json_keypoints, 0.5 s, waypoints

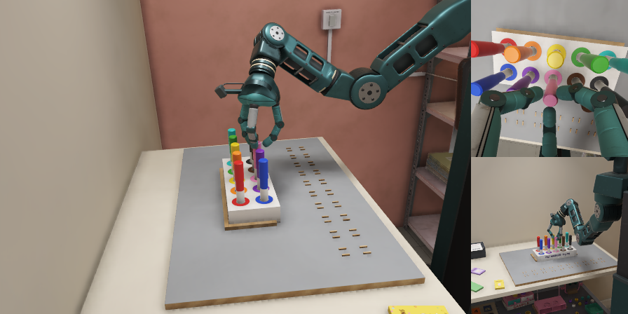R 603 -125 159, 12 5 -99, -65 -75 -12, 24, tips 0 -18 150, 17 10 150, -20 11 151. Camera 947 638 498, -32 -85 -41, -93 38 -6
{"arm": {"points": [588.5, -131.3, 277.7, 617.4, -108.5, 161.4, 588.9, -141.4, 156.2], "thumb": [0.0, -18.5, 149.9], "index": [16.8, 9.7, 150.4], "middle": [-19.7, 11.4, 151.2]}}

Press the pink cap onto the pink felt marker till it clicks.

{"arm": {"points": [489.8, -108.3, 351.1, 563.3, -93.1, 254.0, 534.3, -132.1, 239.3], "thumb": [0.0, -23.7, 152.6], "index": [21.2, 12.1, 152.0], "middle": [-20.6, 11.7, 152.3]}}
